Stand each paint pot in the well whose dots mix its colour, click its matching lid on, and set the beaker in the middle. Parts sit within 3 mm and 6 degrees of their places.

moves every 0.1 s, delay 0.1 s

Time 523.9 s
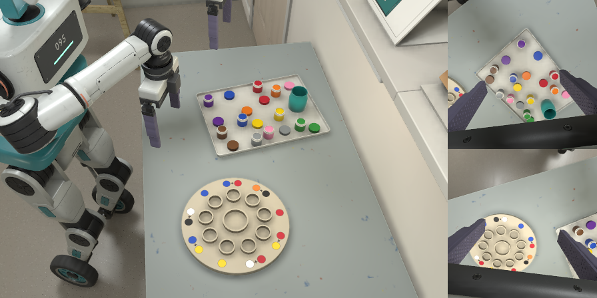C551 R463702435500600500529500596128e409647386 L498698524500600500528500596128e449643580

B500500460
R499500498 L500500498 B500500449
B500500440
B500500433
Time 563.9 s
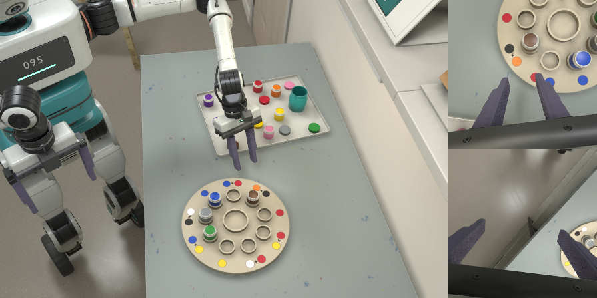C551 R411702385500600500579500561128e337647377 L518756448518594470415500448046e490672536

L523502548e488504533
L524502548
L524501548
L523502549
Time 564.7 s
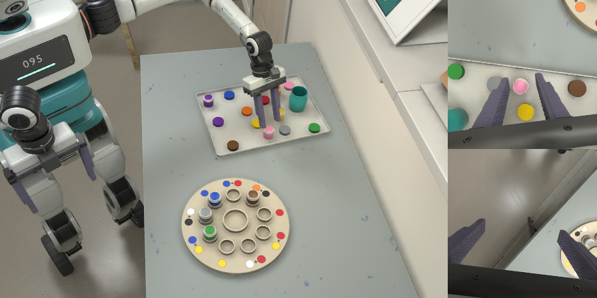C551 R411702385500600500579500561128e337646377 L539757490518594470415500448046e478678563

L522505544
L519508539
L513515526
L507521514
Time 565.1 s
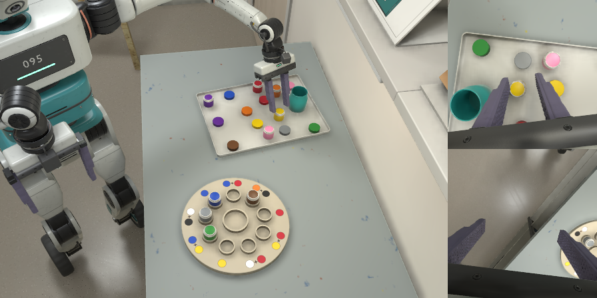C551 R411702385500600500579500561128e337646377 L549761509518594470415500448046e475679568

L502518505
L500511501
L500505500
hold
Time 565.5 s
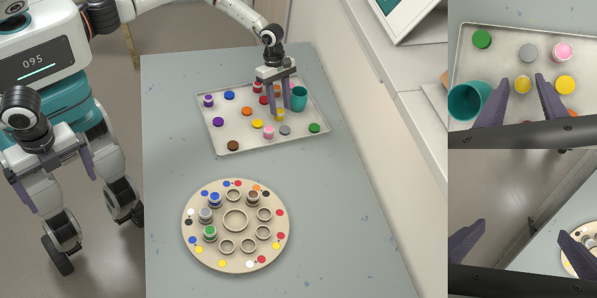C551 R411702385500600500579500561128e337646377 L549767511518594471415500448046e476679566

hold
hold
L500505499
L500509499
L500510500
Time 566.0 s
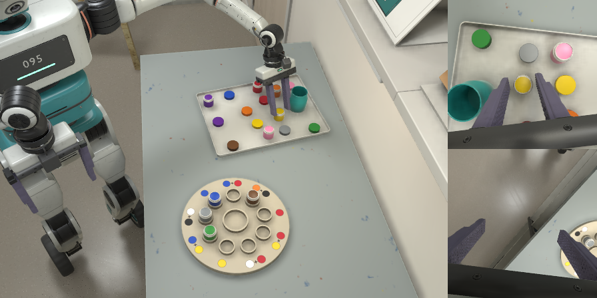C551 R411702385500600500579500561128e337646377 L549768510518594471415500448046e476679566

L500508500
hold
hold
L500500500
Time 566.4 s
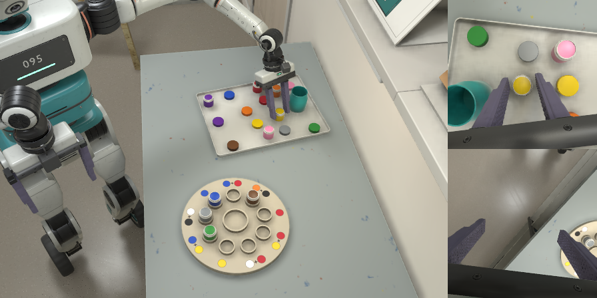C551 R411702385500600500579500561128e337646377 L549771510518594471415500448046e477679565

L500500500500500500484
hold
hold
hold
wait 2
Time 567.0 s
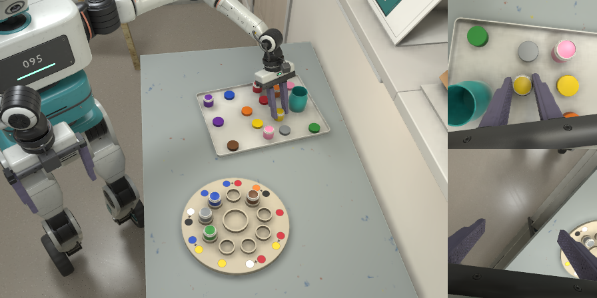C551 R411702385500600500579500561128e337646377 L549771510518594471415500448035e477679565

L500500500500500500494
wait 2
L500494500
L500487500
L500478500
L500471497
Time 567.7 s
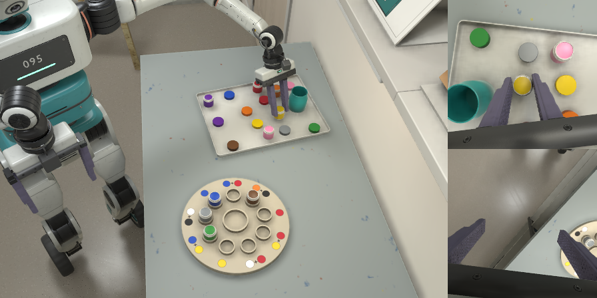C551 R411702385500600500579500561128e337646377 L549767510518594471415500448035e476679566

L495471486
L490475473
L487485461
L485494453
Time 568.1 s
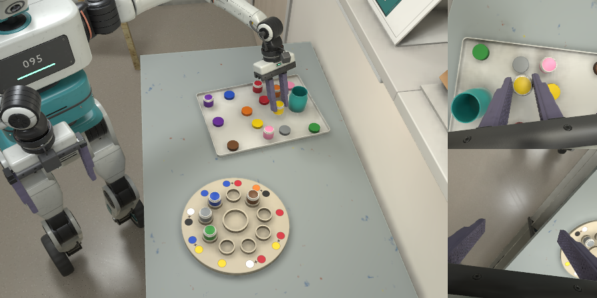C551 R411702385500600500579500561128e337646377 L545755500518594471415500448035e476679566

L483498451
L482498450
Re499500500 L482499450e515492476
L483499451
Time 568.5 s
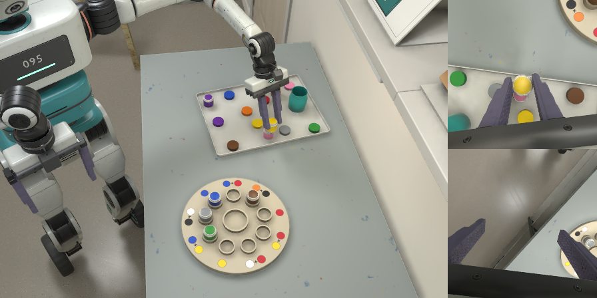C551 R411702385500600500579500561128e337646377 L538755481518594471415500448035e480678560

L484496451
L482499451
L482499450
L483498451
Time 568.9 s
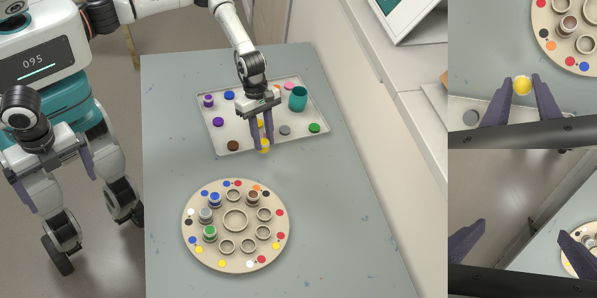C551 R411702385500600500579500561128e337646377 L530754459518594471415500448035e487674547

L483497451e510490459
L483498451e508492457
L483498451e505495459
L483498451e503497456
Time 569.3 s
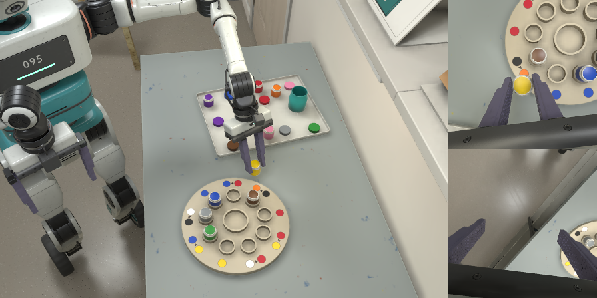C551 R411702385500600500579500561128e337646377 L522753437518594471415500448035e491670529

L483498451e500496455
L483498451
L483498451
L483498451
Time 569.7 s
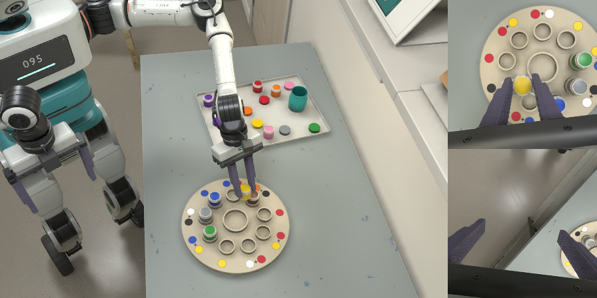C551 R411702385500600500579500561128e337646377 L515753416518594471415500448035e490669509

L483498451
L483499452
L484502456
L487507462
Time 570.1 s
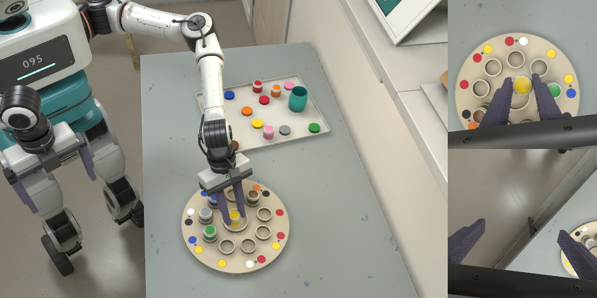C551 R411702385500600500579500561128e337646377 L506752394517594471415500448035e485671488

L492514475
L496520488
L499517496
L500510499
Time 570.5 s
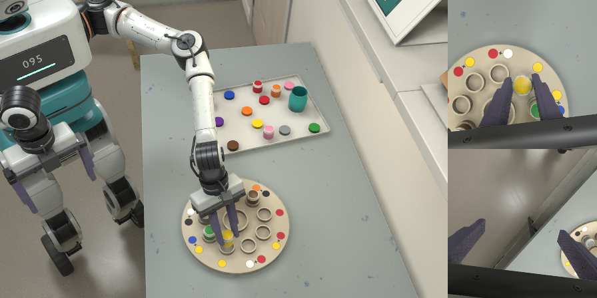C551 R411702385500600500579500561128e337646377 L503759385518594471415500448035e479676477

L501504500
hold
L500500501
hold
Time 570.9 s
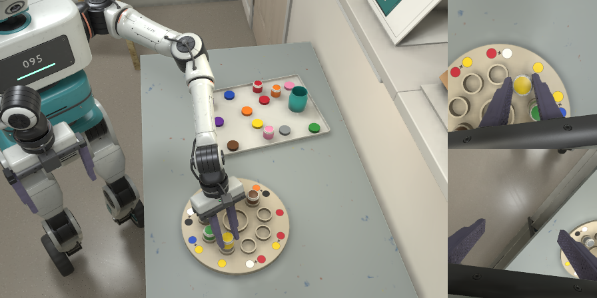C551 R411702385500600500579500561128e337646377 L503761385518594471415500448035e478677476

hold
L500502500
L500505500
L500508500
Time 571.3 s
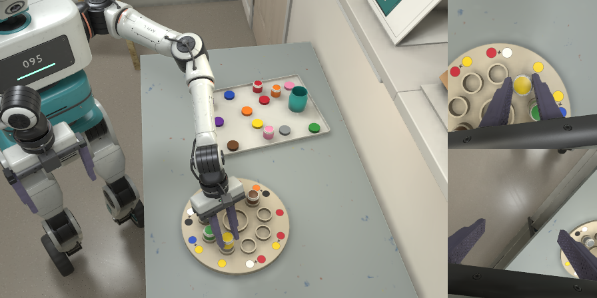C551 R411702385500600500579500561128e337646377 L503761385518594471415500448035e478678476

L500510500
L500510500
L500509500
L500507500
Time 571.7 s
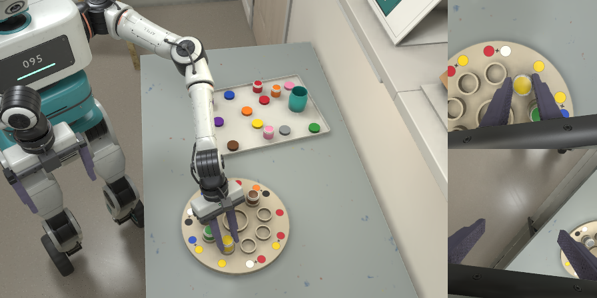C551 R411702385500600500579500561128e337646377 L503766385518594471415500448035e478680476

L500505500500500500510
L500503500500500500508
L500501500
hold
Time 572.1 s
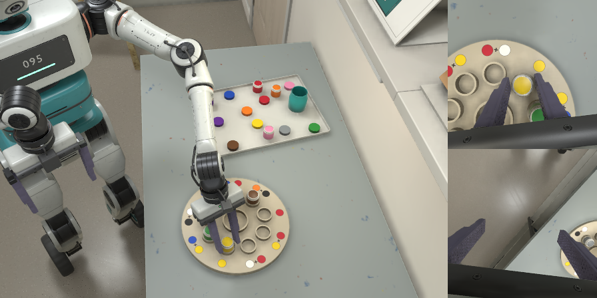C551 R411702385500600500579500561128e337646377 L503767385518594471415500448045e478681475

hold
hold
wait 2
L500493500
L500485500
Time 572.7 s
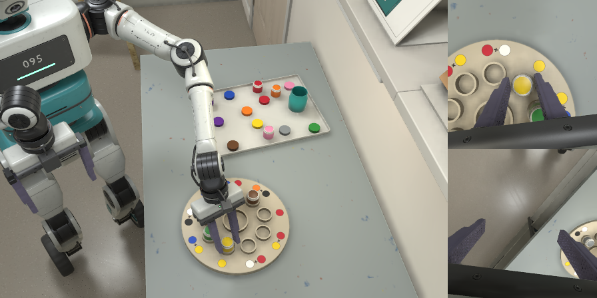C551 R411702385500600500579500561128e337646377 L503767385518594471415500448043e478681475

L501477502
L502472507500500500503
L506476522500501500500
L510484537500502500500e519482540
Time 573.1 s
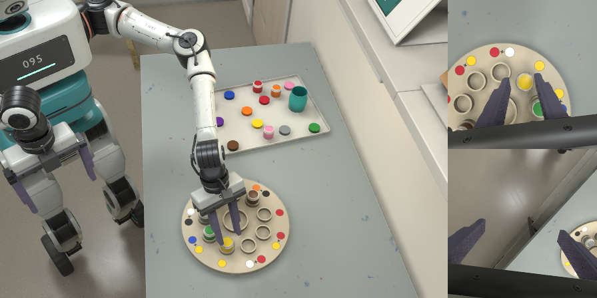C551 R411702385500600500579500561128e337646377 L504756390518594471414500448043e482674482

L513492547499502500500e520486548
L514497550499502500500e517491552
L514499552499502499500e513494554
L514499552499502499500
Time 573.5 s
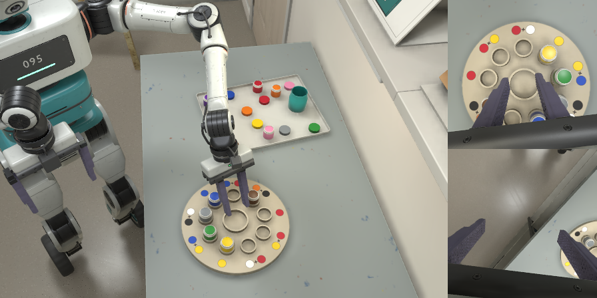C551 R411702385500600500579500561128e337646377 L510754408518593468413500451046e488670498

L514500553500502500500
L515499552500502500500
L515499552499502500500
L514500552499502500500
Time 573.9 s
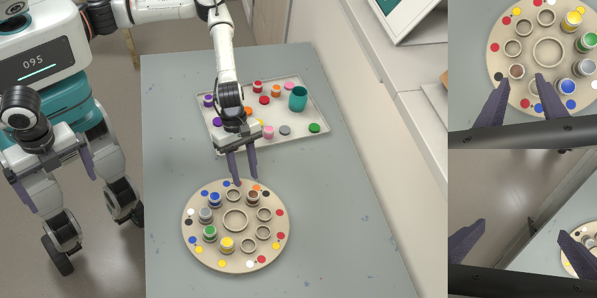C551 R411702385500600500579500561128e337647377 L517753431518592466412500453046e491670522

L514500552500502500500
L515499552500502499500
L515499552499502499500
L515499552499502500500
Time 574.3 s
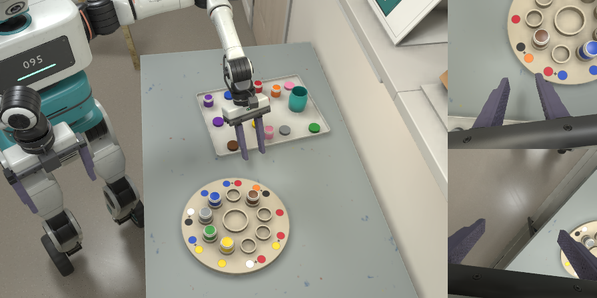C551 R411702385500600500579500561128e337647377 L524753454518592464410501456046e487674545

L514499552499502500500
L514499552
L514500552500502500500
L515500552499503500500
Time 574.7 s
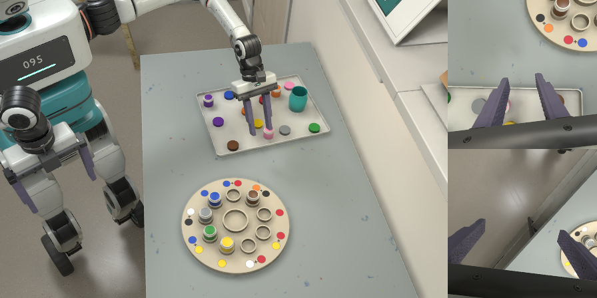C551 R411702385500600500579500561128e337647377 L531752480517591462409500459046e476679566

L515500552499502499500
L515499552499502499500e480510520
L514499552e481511517
L514499552499502500500e486509512
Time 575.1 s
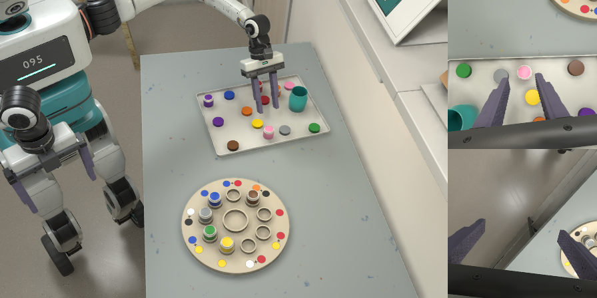C551 R411702385500600500579500561128e337647377 L537752500517590459408500462046e469682574

L515500552499502499500e487508510
L515499552500502499500
L515499552500502499500
L514502550499502499500
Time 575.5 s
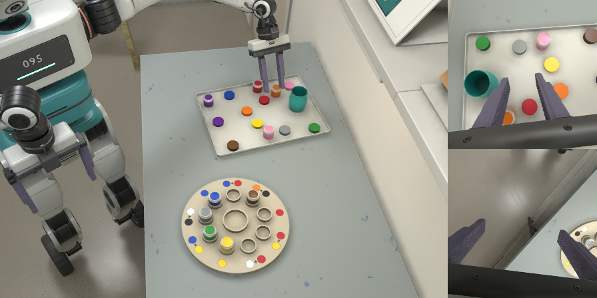C551 R411702385500600500579500561128e337646377 L544751523516589457406500465046e463686579

L511514541
L508526529500501500500
L505530515e506504494
L502527504
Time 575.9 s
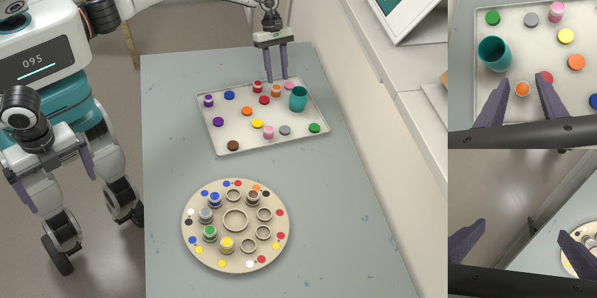C551 R411702385500600500579500561128e337646377 L549759539515588456406500467046e464686578

L501519500
L500512500
L500506500
hold
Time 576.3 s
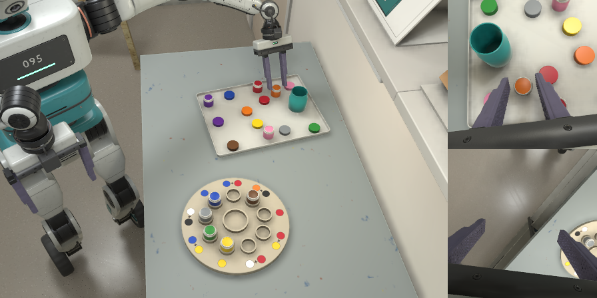C551 R411702385500600500579500561128e337646377 L549766540516588456406500466046e466687576

hold
hold
L499505499
L499510499
L500510500
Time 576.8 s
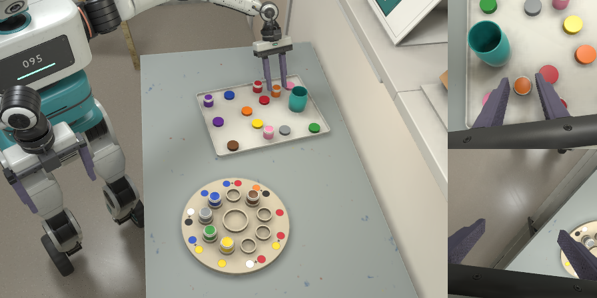C551 R411702385500600500579500561128e337646377 L549768539516588456406500466046e466687576

L501508501
hold
L500501500
hold
